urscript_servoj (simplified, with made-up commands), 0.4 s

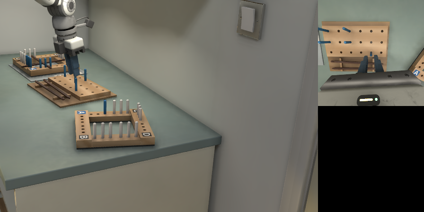R joints -30 37 83 -5 51 22, 628 310 893, 18 3 -98, 18 -98 1, 18. Torso joints 396. Base. Camera 107 -962 1303, 53 77 -36, 83 -55 5
servoj([-0.5220, 0.6416, 1.4508, -0.0840, 0.8834, 0.3856])
rq_move(214)
set_torso([0.396])
set_base([0.000, 0.000, 0.0000])

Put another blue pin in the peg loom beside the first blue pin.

servoj([-0.5206, 0.6503, 1.4484, -0.0861, 0.8782, 0.3945])
